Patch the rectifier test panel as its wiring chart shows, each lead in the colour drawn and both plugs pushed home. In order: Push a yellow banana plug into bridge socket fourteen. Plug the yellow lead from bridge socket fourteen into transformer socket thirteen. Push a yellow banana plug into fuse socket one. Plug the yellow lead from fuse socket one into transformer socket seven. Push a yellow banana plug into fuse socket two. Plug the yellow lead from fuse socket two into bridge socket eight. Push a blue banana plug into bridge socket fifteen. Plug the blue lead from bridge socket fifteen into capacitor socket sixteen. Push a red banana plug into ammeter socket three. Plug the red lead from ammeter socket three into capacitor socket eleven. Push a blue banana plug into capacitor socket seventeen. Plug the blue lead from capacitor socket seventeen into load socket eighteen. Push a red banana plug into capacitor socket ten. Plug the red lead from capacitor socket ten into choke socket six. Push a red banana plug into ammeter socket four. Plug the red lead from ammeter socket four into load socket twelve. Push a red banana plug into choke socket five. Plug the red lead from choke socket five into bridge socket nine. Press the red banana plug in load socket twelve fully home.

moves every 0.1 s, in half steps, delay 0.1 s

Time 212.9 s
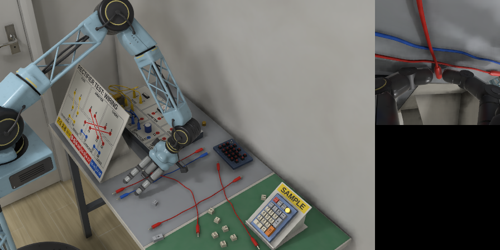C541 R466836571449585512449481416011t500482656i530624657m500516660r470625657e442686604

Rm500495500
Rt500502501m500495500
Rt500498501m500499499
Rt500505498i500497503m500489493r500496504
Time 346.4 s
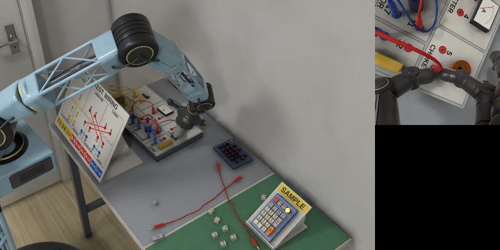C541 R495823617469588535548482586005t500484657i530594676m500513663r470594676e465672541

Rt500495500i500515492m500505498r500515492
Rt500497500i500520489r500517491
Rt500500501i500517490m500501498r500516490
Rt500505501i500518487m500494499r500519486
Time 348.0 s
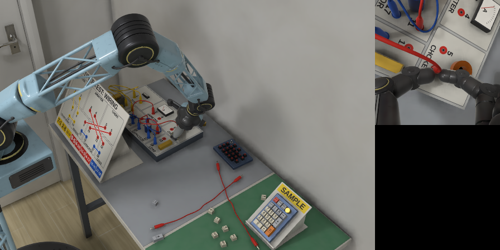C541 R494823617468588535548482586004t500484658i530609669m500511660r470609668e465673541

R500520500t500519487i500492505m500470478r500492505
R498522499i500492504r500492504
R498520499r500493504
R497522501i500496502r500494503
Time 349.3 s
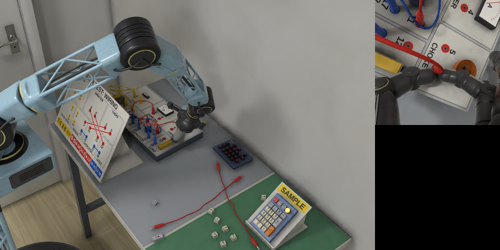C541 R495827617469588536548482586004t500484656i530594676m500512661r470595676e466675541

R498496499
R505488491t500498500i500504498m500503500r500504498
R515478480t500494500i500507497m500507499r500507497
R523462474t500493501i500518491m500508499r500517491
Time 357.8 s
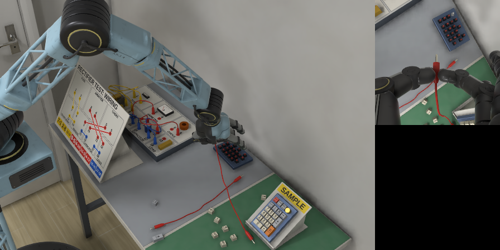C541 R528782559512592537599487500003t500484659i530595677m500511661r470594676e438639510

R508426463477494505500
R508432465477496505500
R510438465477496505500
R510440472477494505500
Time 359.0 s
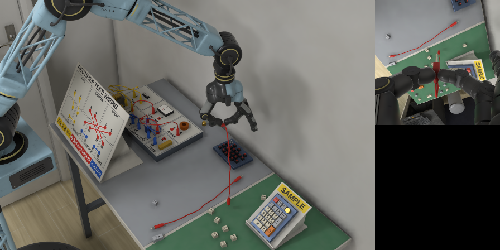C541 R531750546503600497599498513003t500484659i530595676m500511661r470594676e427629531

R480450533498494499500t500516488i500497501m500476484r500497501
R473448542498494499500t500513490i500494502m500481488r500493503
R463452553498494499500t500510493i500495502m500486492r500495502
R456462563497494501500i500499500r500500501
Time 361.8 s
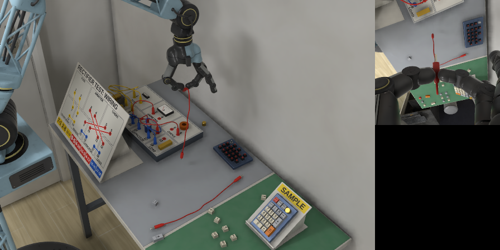C541 R500745584504600493597498525003t500484658i530594676m500511661r470594677e408620542

hold
hold
hold
hold
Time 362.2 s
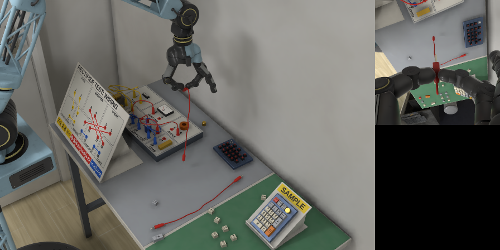C541 R500745584504600493597498525003t500484658i530594676m500511661r470594677e408620542

hold
hold
hold
hold
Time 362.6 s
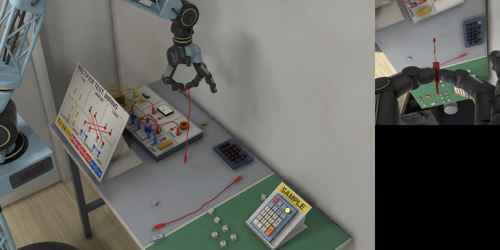C541 R500745584504600493597498525003t500484658i530594676m500511661r470594677e408620542

hold
hold
hold
hold
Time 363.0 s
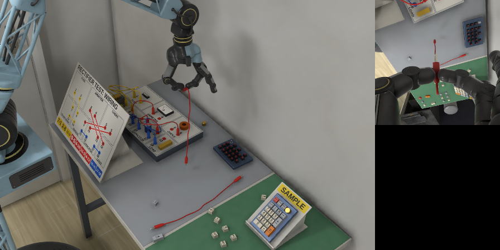C541 R500745584504600493597498525003t500484658i530594676m500511661r470594677e408620542

hold
hold
hold
hold
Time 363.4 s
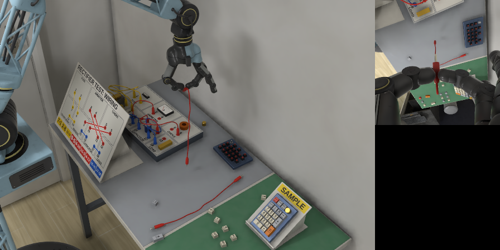C541 R500745584504600493597498525003t500484658i530594676m500511661r470594677e408620542

hold
hold
hold
hold
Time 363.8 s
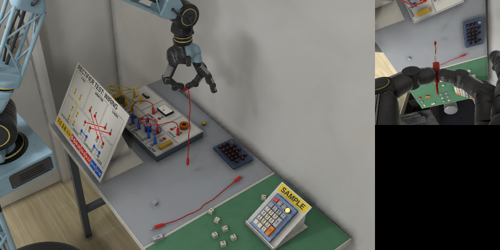C541 R500745584504600493597498525003t500484658i530594676m500511661r470594677e408620542

hold
hold
hold
hold
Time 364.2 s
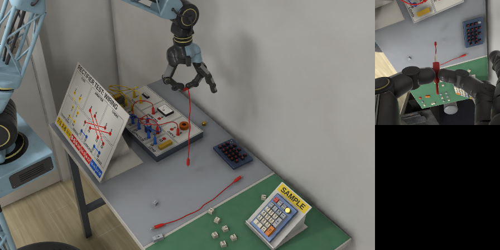C541 R500745584504600493597498525003t500484658i530594676m500511661r470594677e408620542

hold
hold
hold
R505506497494500498500
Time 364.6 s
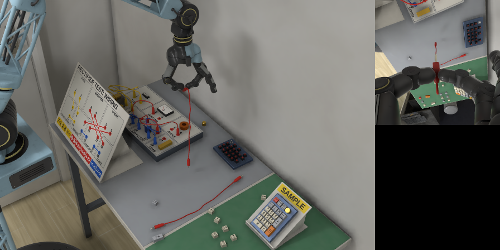C541 R500745584504600493597498525003t500484658i530594676m500511661r470594677e408620542

R508512494489500494500
R512516496485500493500
R510516495485500493500
R511516493487500494500t500511493m500484490
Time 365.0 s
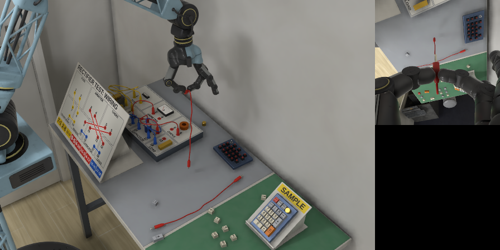C541 R503748583507599485597497525003t500484658i530594676m500511661r470594677e410621546

R511518493487500494500t500510493m500485491
R509518497487500494500
R506518500485500493500
R502520507485500493500
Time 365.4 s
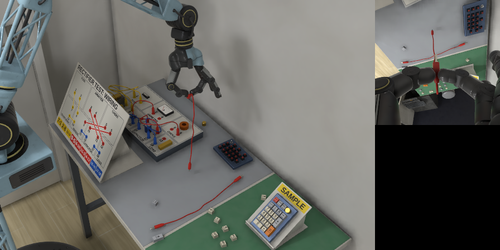C541 R505752582511597477597495525003t500484658i530594676m500511661r470594677e412623550

R496522513485500493500
R490528522487500494500t500512492m500482489
R485530531487500494500t500511493m500484490
R480534542487500496500t500510493
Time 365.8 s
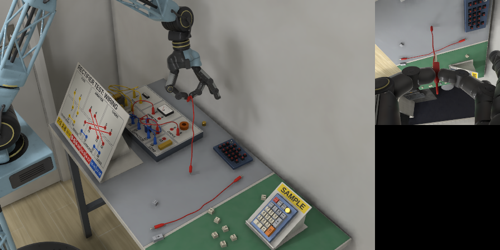C541 R503757585515594468596493525003t500485658i530594676m500511661r470594677e413625557

R474538552485500495500t500512492m500482489
R468544565485500493500t500514490m500479486e510528558
R461550578485498493500t500515489m500477484
R456558587487498494500t500517488m500474481
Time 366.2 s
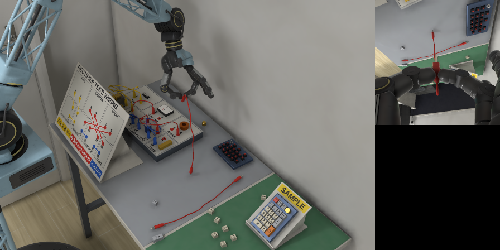C541 R497765598519589459596492526003t500485658i530594676m500511661r470594677e415631568

R455564590487500494500t500519487m500471479
R453570590487500494500t500520486m500470477
R454570588487500494500
R452572587487498494500
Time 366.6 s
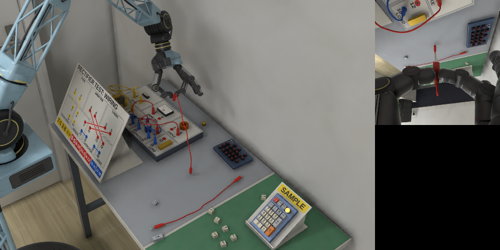C541 R488779615522584451596490527003t500485658i530594676m500511661r470594677e416641586

R452574585487498494500
R452574585487500496500e500576589
R455574584487500494500t500518487m500472480e500582587
R457578576485500493500t500516488i500499500m500475482e494588587
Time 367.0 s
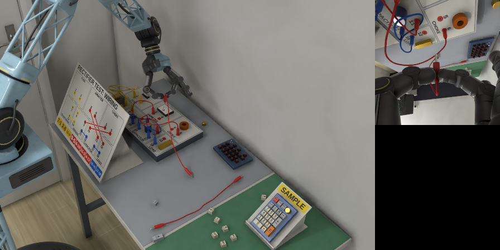C541 R479793632526578443595489528003t500485658i530594676m500511661r470594677e415656604

R459582564485498493500t500518487m500472480
R470584547487500494500t500519486i500501500m500470477
R480580527489500494500t500518487i500501500m500472479
R490572511t500515489i500499501m500476483r500499500
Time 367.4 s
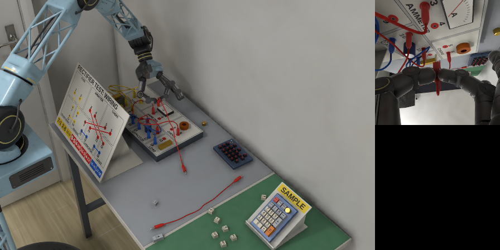C541 R473809642529571436595488529003t500485658i530595676m500511661r470594677e413674620

R496560505m500477484
R500536500500498500500t500511492i500497501m500482488r500498501
R501514498t500509493i500499500m500485490r500499500
Ri500501500r500501500
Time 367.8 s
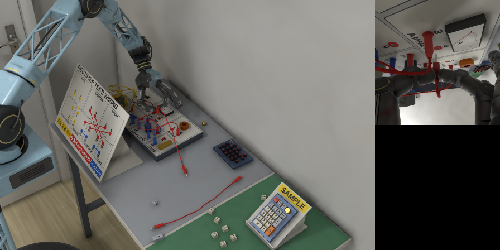C541 R472818643530570435595488530003t500485658i530592678m500511661r470592677e414681623

Ri500502499
Rm500485491
hold
hold
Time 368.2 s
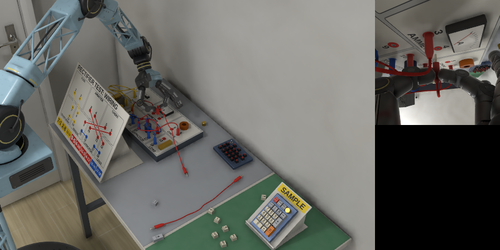C541 R472818643530570435595488530003t500484658i530593677m500511661r470594677e414680623

R503506503491502497500
R506514506483502494500
R506518508483500494500t500511493i500501500m500483489r500501499
R505514504t500510493m500484490
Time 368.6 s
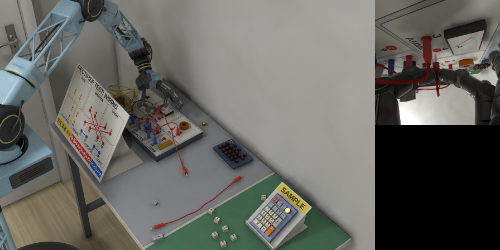C541 R473820644531564430595488530003t500484658i530594677m500511661r470594677e413688627

R503510499496500499500t500510494m500485491
R500510500498500499500
hold
hold
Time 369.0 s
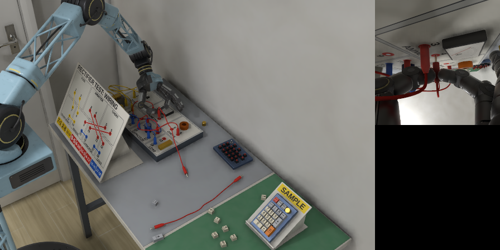C541 R473821644531562428594488531003t500485658i530595677m500511661r470594676e413690629

R501500498
hold
hold
R500504500512498502500
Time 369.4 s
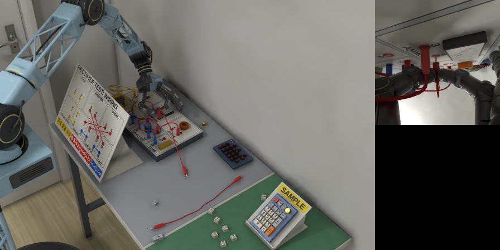C541 R473821644531562429594487531003t500485658i530595677m500511661r470594676e413690629

R503508499523496506500
R503508499533496509500t500510493m500483489e525438458
R503508497535496510500t500512492m500480487e527436450
R501508498537496508500t500514491m500477484e523434449
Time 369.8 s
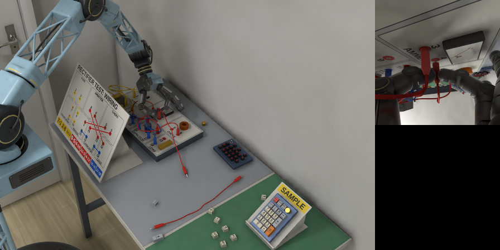C541 R474823644530576442594486531003t500485658i530595677m500511662r470594676e416680622

R499508497537494508500t500516490m500474481e521440450
R501512498529496508500t500517489m500472479
R501516498518498504500t500519487m500469476
R500522500
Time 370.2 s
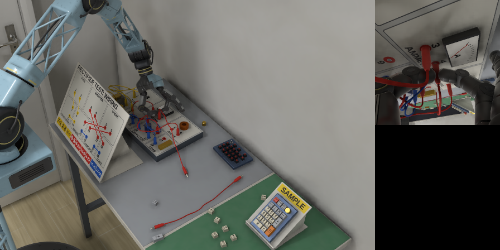C541 R473825644528587459594484531003t500485657i530595677m500512662r470594676e419671614

R499520502504500501500
R500520500t500518489
hold
hold
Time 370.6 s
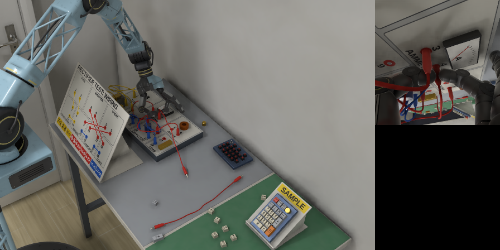C541 R473825644528587460594484530003t500485657i530595677m500512662r470594676e419671614

hold
hold
R503512499t500509495m500482489
R503508499t500501500m500499500
R501506498t500499500m500501500
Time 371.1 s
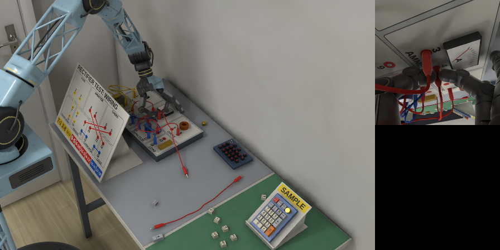C541 R473826644528587460594484530003t500485657i530595676m500512662r470594676e419671614

R501504498m500501500
R501498496
R501494498i500501500r500502499
R500482500t500496500m500504500
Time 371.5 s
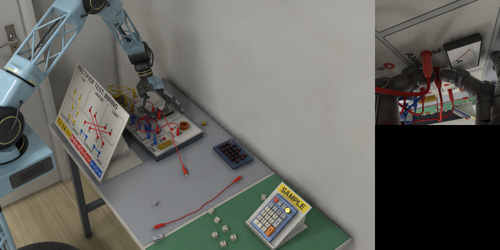C541 R473826644528587460594484530005t500485657i530596676m500513662r470595676e419671614

R499468502t500493500i500510495m500509499r500511495
R497452503t500493501i500516491m500509499r500516492
R497444503t500496501i500520487m500505499r500516490
R496432507i500517488m500501499r500516489
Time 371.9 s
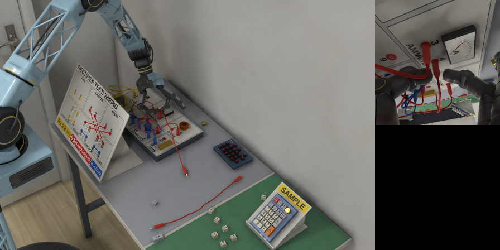C541 R473819644528587460594484530019t500479657i530608670m500521661r470608670e417665611

R496430507m500499499r500513490e489460475
R497450503i500507494r500509493e494472481
Rm500499500r500505496e501490492
R500500500i500503497
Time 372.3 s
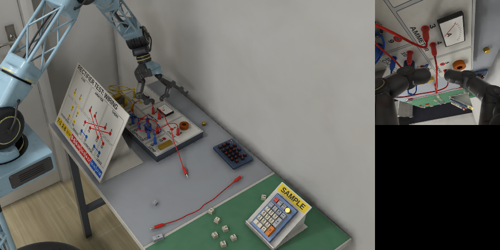C541 R472808645528588460594484530020t500478657i530622659m500521660r470622659e416659607

Rr500502499
hold
R507488479503498503500
R521468444512498508500
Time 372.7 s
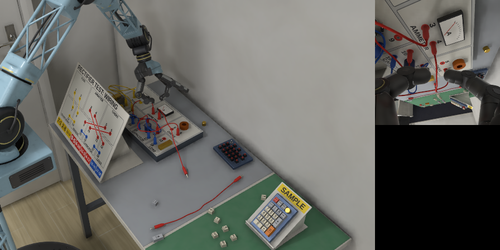C541 R472808646527587460594484530019t500478658i530625657m500520660r470624658e416659607

R534450410520496515500r500502498
R541448398524496517500r500502498
R538458399523496518500e521432389
R538468399523496518500e506442407
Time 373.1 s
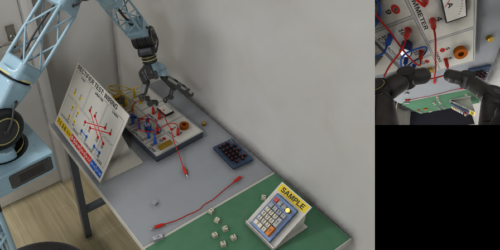C541 R478799629520594473594489532019t500478658i530625657m500520660r470623659e421644586

R539476395520496515500r500503497e500454426
R542486394514498509500e508468431
R540500395505498504500e517482444
R539514397497498497500e515494467
